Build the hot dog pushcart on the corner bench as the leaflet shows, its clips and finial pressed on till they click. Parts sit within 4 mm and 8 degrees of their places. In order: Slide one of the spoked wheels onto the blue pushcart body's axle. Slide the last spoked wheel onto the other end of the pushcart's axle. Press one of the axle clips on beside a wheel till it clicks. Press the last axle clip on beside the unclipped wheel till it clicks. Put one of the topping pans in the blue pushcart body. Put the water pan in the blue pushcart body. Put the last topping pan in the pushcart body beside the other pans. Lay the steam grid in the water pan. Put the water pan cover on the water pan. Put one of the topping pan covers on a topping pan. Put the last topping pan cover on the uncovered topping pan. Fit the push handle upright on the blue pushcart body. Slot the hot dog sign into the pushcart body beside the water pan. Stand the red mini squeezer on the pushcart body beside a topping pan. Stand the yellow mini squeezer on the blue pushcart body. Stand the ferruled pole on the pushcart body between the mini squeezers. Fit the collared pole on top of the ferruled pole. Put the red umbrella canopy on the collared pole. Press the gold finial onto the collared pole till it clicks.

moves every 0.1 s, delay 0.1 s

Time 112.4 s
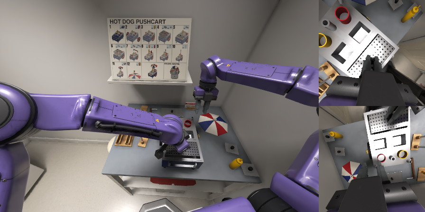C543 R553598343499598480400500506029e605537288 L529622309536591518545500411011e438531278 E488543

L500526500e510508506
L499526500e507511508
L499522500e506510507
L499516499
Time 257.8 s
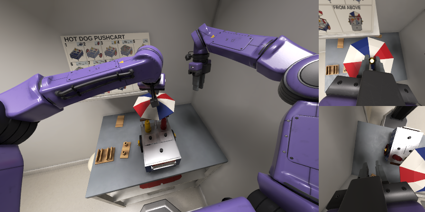C543 R550576363512598483417500444024e580528297 L495572352504581558600499495019e419541282 E488543

L499504499
hold
hold
hold
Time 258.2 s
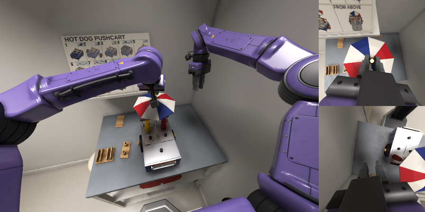C543 R550576363512598483417500444024e580528297 L495573352504581559600499495019e419542282 E488543

hold
L500500502
L499497501
L499498501
L499500501
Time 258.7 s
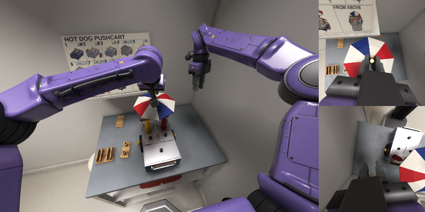C543 R550576363512598483417500444024e580528297 L495572352504581558600499495019e419541282 E488543

L500503500
L500504500
hold
hold
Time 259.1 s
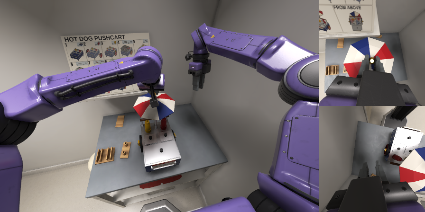C543 R550576363512598483417500444024e580528297 L495573352504581559600499495019e419541282 E488543

hold
L500500501
L500497501e501502501
L500498501
L501500500
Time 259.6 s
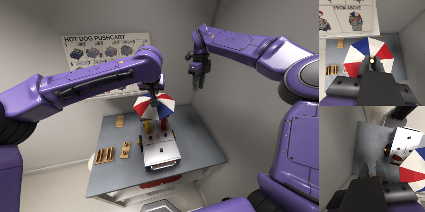C543 R550576363512598483417500444024e580528297 L495572353504581558600499495019e419541282 E488543

L501503500
L500504499
L500503500
hold
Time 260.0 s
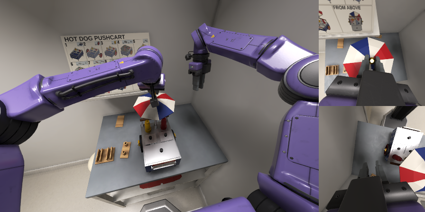C543 R550576363512598483417500444024e580528297 L495573353504581559600499495019e419542282 E488543

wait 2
L500500500
L500498500
L500500500
L500503500
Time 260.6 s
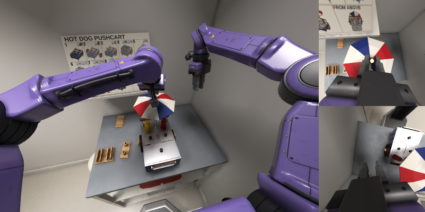C543 R550576363512598483417500444024e580528297 L495572352504581558600499495019e419542282 E488543

hold
hold
hold
L500500500
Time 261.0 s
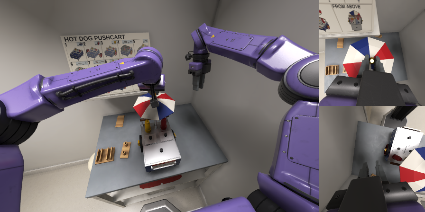C543 R550576363512598483417500444024e580528297 L495573353504581558600499495019e419542282 E488543

hold
hold
L499500500
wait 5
L500502500500500501500
L501503500500501501500
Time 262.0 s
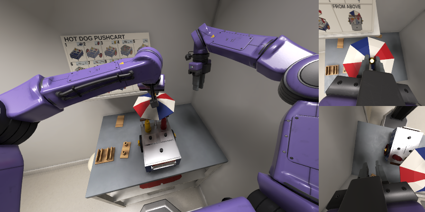C543 R550576363512598483417500444024e580528297 L495573353504581558600499495019e419542282 E488543

hold
hold
hold
L500501500
L500503500
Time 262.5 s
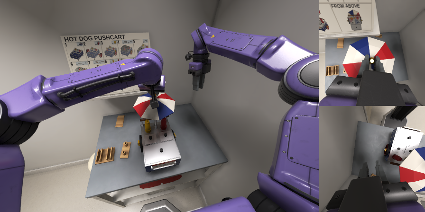C543 R550576363512598483417500444024e580528297 L495574353503581558600500494019e419542282 E488543

L500505500
L499506500
L499507500
L500509500500500500500e498506503
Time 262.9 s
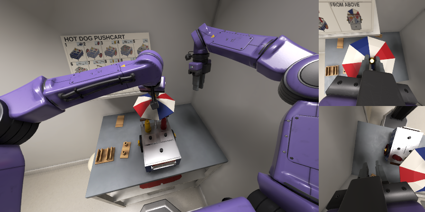C543 R550576363512598483417500444024e580528297 L495575353503581559600500494019e419542282 E488543

L500511500
L500512501
hold
L500501503499500500500
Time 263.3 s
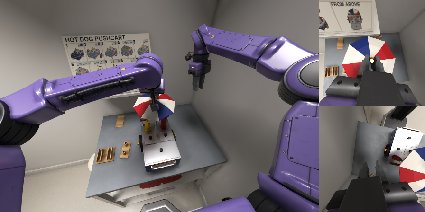C543 R550576363512598483417500444024e580528298 L495576353503580560600500494019e418544284 E488543

hold
hold
hold
hold
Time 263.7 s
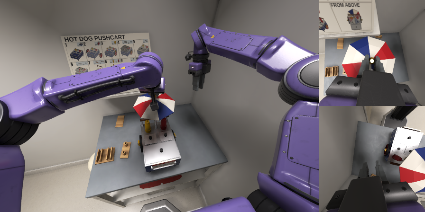C543 R550576363512598483417500444024e580528297 L495576353503580560600500494019e419543282 E488543

hold
hold
hold
L500502501499500500510
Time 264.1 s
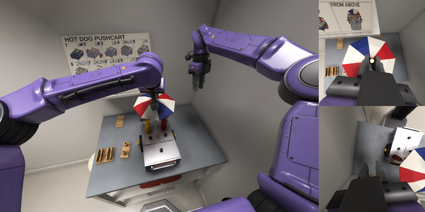C543 R550576363512598483417500444024e580528297 L495576353503580560600500494019e419543283 E488543

L500502500499500500506
hold
hold
L499496499
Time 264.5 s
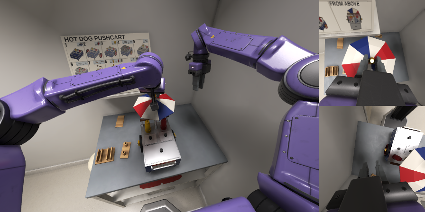C543 R550576363512598483417500444024e580528297 L495576353503581559600500494025e419543283 E488543

L499485495
R500500500500500500540 L500474489
R500500500500500500540 L503468478e501482490
R500500499500500500540 L506467468e500480487
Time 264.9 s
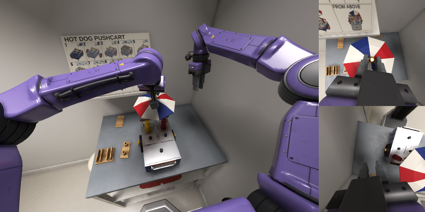C543 R550576363512598483417500444029e580528297 L495572351503581559600500494025e419541281 E488543

R500500499500500500534 L508468460e500478485
L508472461e501478484
L506482473e502485489
L503492487499499500540
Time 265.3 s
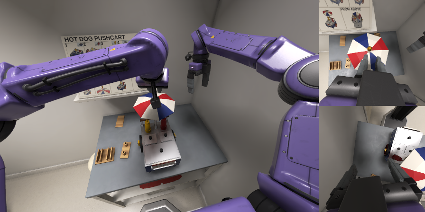C543 R550576363512598482417500444094e580528297 L497561339504580559600500494025e419533276 E488543

L500499497499500500540
L500500501499500500540
L499501501500500500533
L500500499
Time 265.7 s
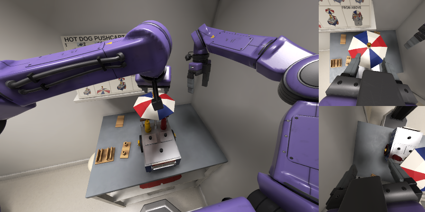C543 R550576363512598482417500444094e580528297 L498559336503581559600500494070e419531275 E488543

R500499499
hold
hold
hold
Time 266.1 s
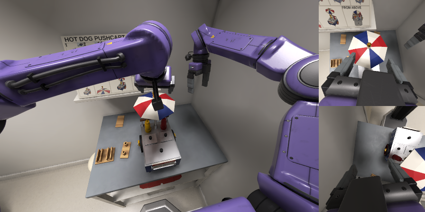C543 R550576363512598483417500444094e580528297 L498559335503581559600500494094e419531275 E488543

hold
hold
hold
hold
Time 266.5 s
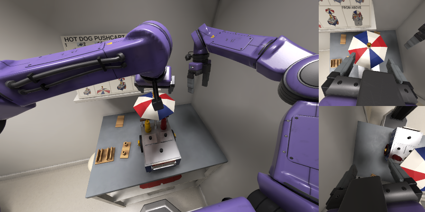C543 R550576363512598483417500444094e580528297 L498559335503581559600500494094e419531275 E488543

hold
hold
hold
hold
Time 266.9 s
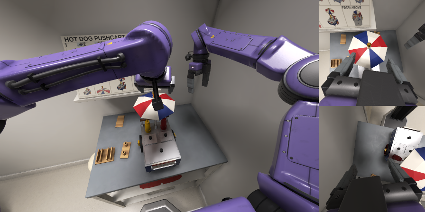C543 R550576363512598483417500444094e580528297 L498559335503581559600500494094e419531275 E488543

done
